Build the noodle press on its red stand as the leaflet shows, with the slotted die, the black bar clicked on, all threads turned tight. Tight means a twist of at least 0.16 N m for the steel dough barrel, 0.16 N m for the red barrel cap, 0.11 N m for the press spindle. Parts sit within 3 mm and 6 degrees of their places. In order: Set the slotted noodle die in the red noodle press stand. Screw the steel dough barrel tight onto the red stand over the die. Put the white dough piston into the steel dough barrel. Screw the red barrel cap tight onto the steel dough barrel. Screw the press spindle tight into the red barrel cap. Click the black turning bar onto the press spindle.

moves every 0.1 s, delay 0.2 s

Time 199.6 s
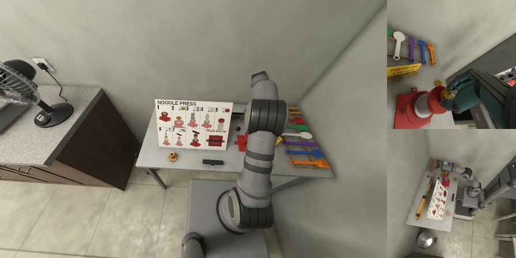C554 R586627354500600500549501413020t513522604i518555606m503555605e543561305 E503554

hold
hold
Rt503519494m500493498
Rt501509498i499493498m500497499
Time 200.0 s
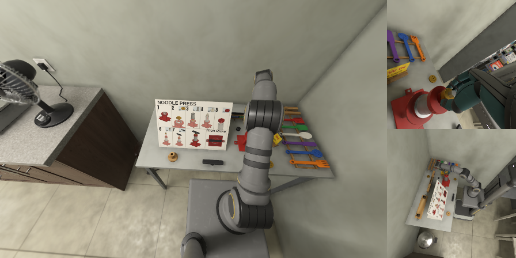C554 R586627354500600500537500407020t513522604i518555606m503555605e544564307 E503554

R500499501500498500500t500499500i500501500m501500500
R500500501500496500500m500501500
R500500500500492500500t500498500i500501500m500501500
R500500500500482500500t500498500i500501500m500502500
R500500501500471500500t500497500i500503500m500503500
R500499501500455500500t500493500i500508499m500508499
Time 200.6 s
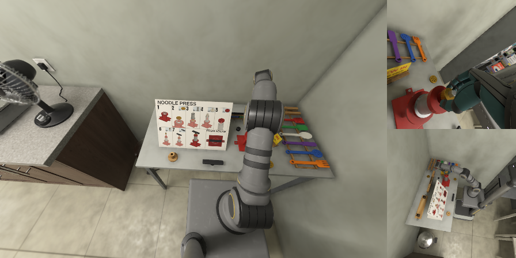C554 R586627354500600500544500410025t513520604i518558606m503557605e543562305 E503554

R500499501500442500500t500495500m500506500
R500499500500434500500t500497500i500504500
R499499500500432500500
R499500500500432500500
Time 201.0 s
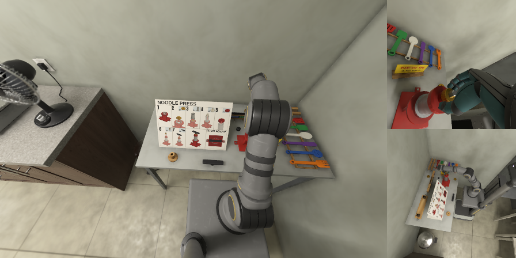C554 R586627354500600500587500451037t513514604i518564605m503563605e540552292 E503554

R499500501500433501500i500499500
R499500500500440500500
R500500500500449500500
R500500500500455501500
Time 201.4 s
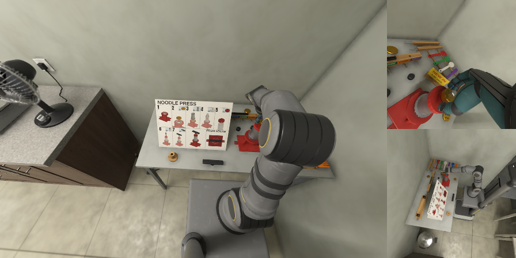C554 R586627355499600499594501535037t513514604i518564606m503564605e542545274 E503554

R500500501500460501500
R501499500501464500500
R501499500501467500500
R501500500500468500500
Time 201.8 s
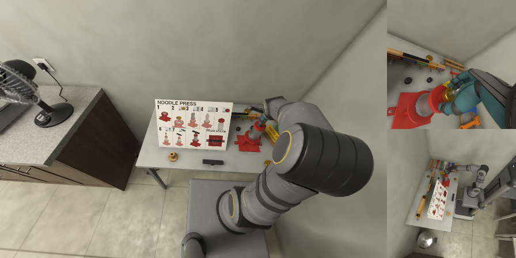C554 R585627354499600499560502580037t513514604i518564606m503564605e543544269 E503554

R501500501500465500500
R500500501501460500500
R500499501501456500500
R500499502501449500500
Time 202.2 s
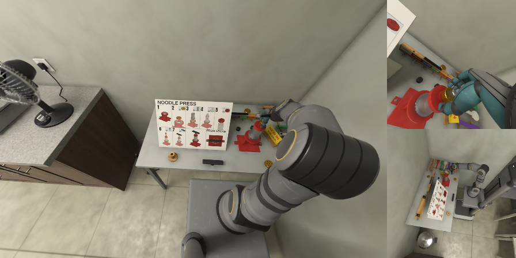C554 R586627354500600498521502598037t513514604i518564606m503564605e546544271 E503554

R500499502501440500500
R500500501500434501500
R501500499500432501500
R500501499500431501500
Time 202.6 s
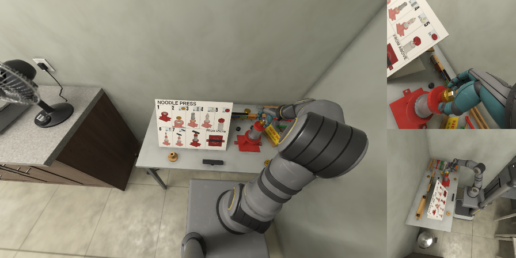C554 R586627354500600499454501589037t513514604i518564606m503564605e553549282 E503554

R500501499500431501500
R500500499500440501500
R501500499500453501500
R500499499500470500500
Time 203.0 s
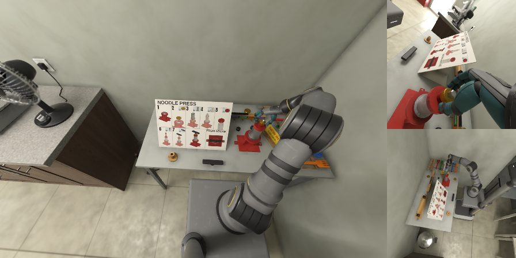C554 R585627354500600500402500521037t513514604i518564606m503564605e563560296 E503554

R500499500500485500500
hold
hold
R500500500i500499500m500499500
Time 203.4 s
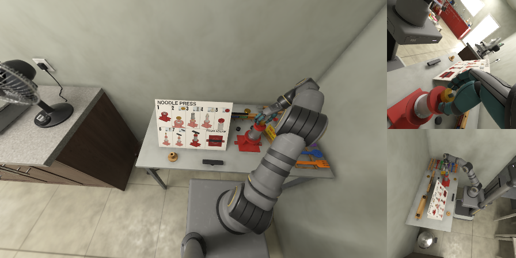C554 R586627354500600500401500485037t513514604i518564606m503564605e565564300 E503554

Rt500505500i500494500m500495500
R500500500500501500500
Rt500505500i500494500m500495500
R500500500500502500500t500504500i500494500m500495500
Rt500504500i500494500m500495500
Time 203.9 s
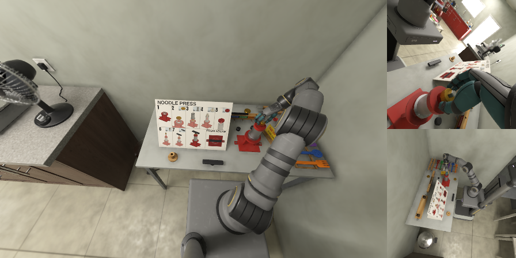C554 R586627354500600500401500486029t513518604i518559606m503560605e565564300 E503554

R500500500500502500500t500499500m500495500
R500500500500504500500i500499500m500494500
R501500500500507500500t500509498i499493498m500498499
R501500500500516500500t501519495i499488496m500496498
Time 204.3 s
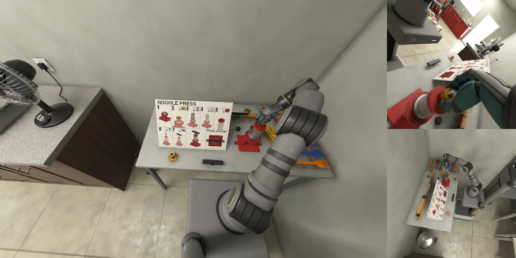C554 R586627354500600500401500488024t513518605i518555606m503555606e565564300 E503554

R501500501500528500500t502525492i499484494m500494496e491486489
R500499501500542500500t502520494i499486495
R500499501500553500500t503516496i499487496m501494498
R500499501500559500500m501495498
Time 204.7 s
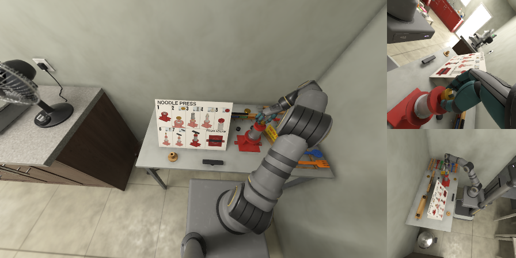C554 R586627354500600500401500513020t512521604i518554606m503554605e562559296 E503554

R500499501500560500500t503519494i499486495
R500499500500560499500t503521493i499485494m500493497
R500500500499560499500t503522493i499484494
R501499500500559500500
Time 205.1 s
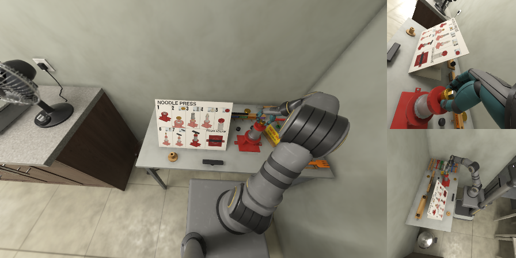C554 R585627354499600500436500577021t512521604i518554606m504554605e553549283 E503554

R501500500500557500500
R501500500500549499500
R501499500500539499500
R500499500500533499500
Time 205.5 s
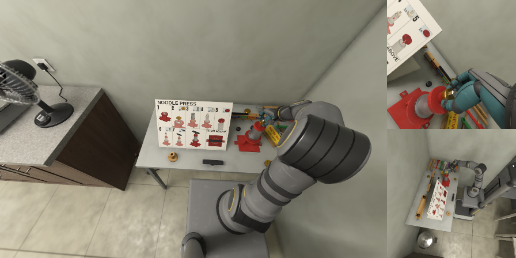C554 R586627354499600499507501600020t512522604i518555606m503555605e546544271 E503554

R500499500500531500500
R500499500499531500500
R500499500499532499500
R500499500499533499500
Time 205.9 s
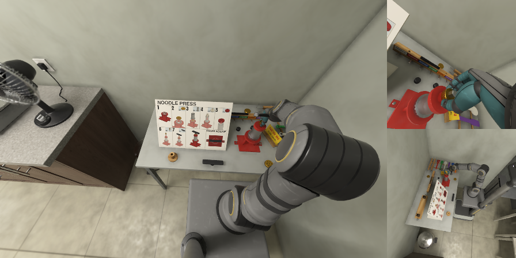C554 R585627354499600500549501587020t512522604i518555606m503555605e543544268 E503554

R501499500499536498500
R501499500499545499500
R501499500499554499500
R501499500499559498500
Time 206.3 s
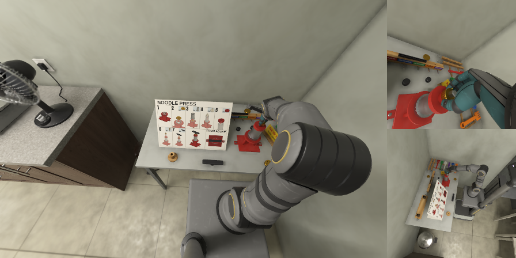C554 R585627354498600500581501558020t512522604i518555606m503555605e542544273 E503554

R501499500498560498500
R500499500498556499500
R500499499499550499500t504521493i499482494
R500499499499542499500
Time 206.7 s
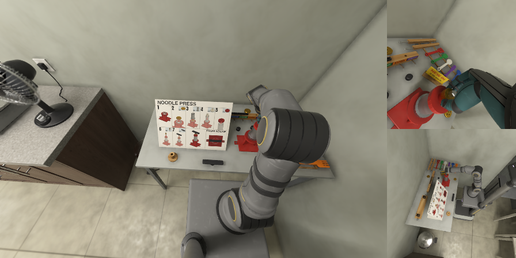C554 R586628354499600500599501488020t512522604i518555606m503555605e540550288 E503554

R500499500499536500500
R500499500499530500500
R499499499500525500500
R499499499500521500500
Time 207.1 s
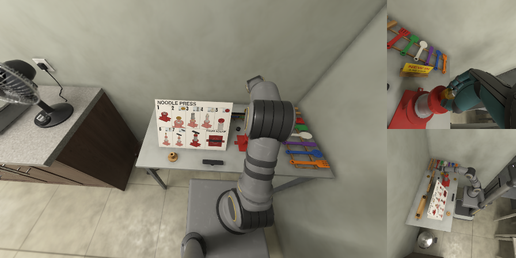C554 R586628354500600500579500438020t512522604i517555606m503555605e540556299 E503554

R499499499500516500500
R499499499499510500500t507521493
hold
hold
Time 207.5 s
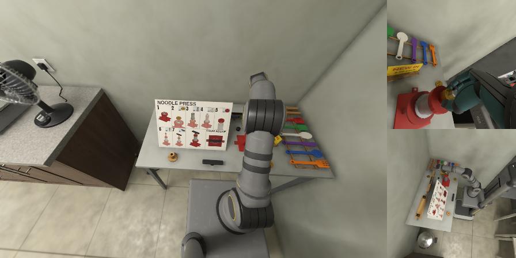C554 R586628354500600500561500421020t510522604i518554606m503555605e541560303 E503554

hold
R499499500500501501500
R499499500500503501500
R499499499500509500500t509521493
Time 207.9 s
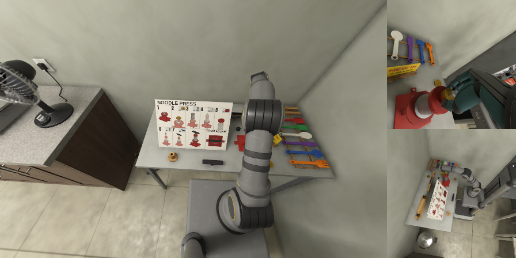C554 R586628354500600499559500419020t510522604i518554606m503555605e541560304 E503554

R499499499500514500500
R499499499500515500500
R499499500500514500500
R498499500500512500500
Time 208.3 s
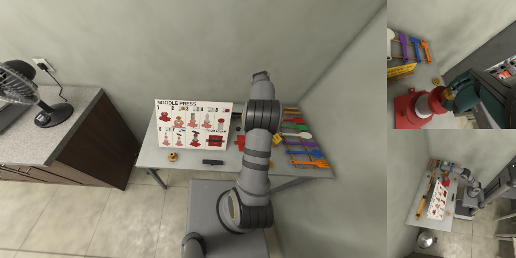C554 R586628354500600500547500412020t510522604i518554606m503555605e542563306 E503554

R498499500500511500500
R498499499500510501500t512521493i499484494m500491497
R498499499500509501500
R498499499500511501500
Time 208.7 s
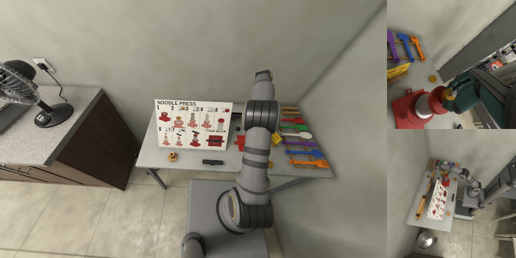C554 R586628354500600500534500406020t508522604i519553606m503556605e543565308 E503554

R499499500500513500500t514522493
R499499500500510500500
hold
Rt504519493i497485494m501491496
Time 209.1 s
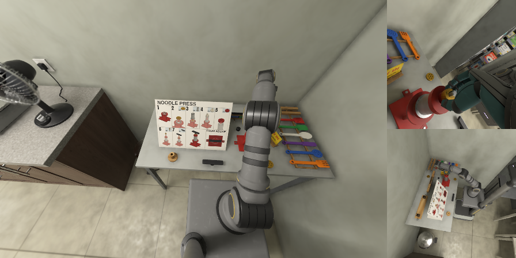C554 R586628354500600500521500402017t517524604i520552605m503555605e545567310 E503554

Rt497513495m501490496
Rt491511496i498488495m501493497
Rt494509496
Rt494503499i499495498m501498499
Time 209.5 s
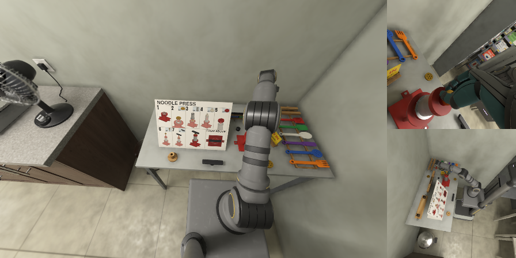C554 R587628354500600500519500402008t524532602i519550605m502555605e545567310 E503554

Rt492489502i500508500m501507500
Rt491479503i499517500m500513500
Rt490478502i499518500m501513500
Rt489482500i499514500
Rt495493500i500505500m501503500
Rt499499500
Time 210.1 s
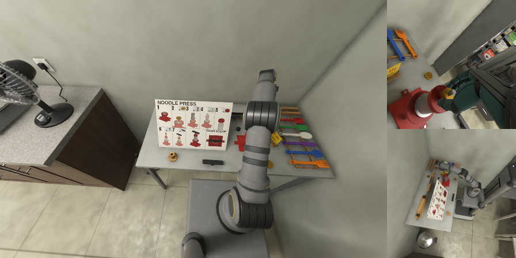C554 R586627354500600500520500402041t515513604i518567605m503567605e546567310 E503554

R501498500i500499500
R501489500
R500480499501500500500
R494476496506501501500
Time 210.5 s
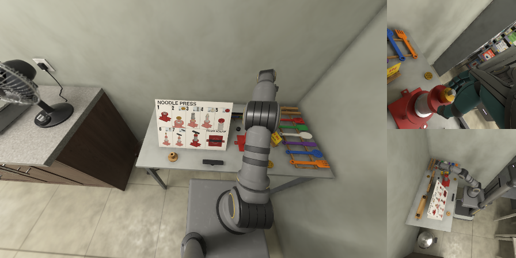C554 R586627354500600500520500402047t512509604i518569605m504569605e545567310 E503554

R486479492513502502500
R475493484522503503500
R464510477529504505500
R455524472530506507500
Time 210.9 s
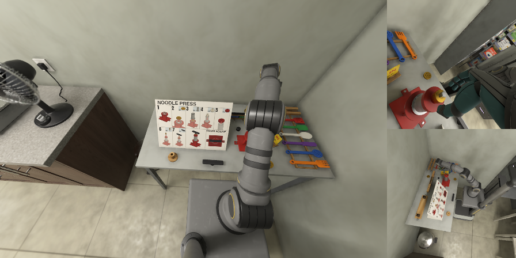C554 R583619353499599511518511402047t513509604i518569605m504569605e543557300 E503554

R450531469526507508500
R449535469518507509500
R450537469510506510500
R452538470500506510500
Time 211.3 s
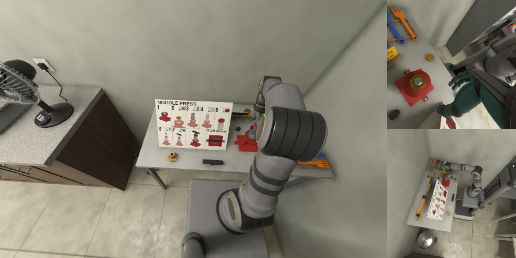C554 R566628344493589546509546412047t513509604i518569605m504569605e541545275 E503554

R454538471492505510500
R456538472483504510500
R457539472477502509500
R461539474472500508500
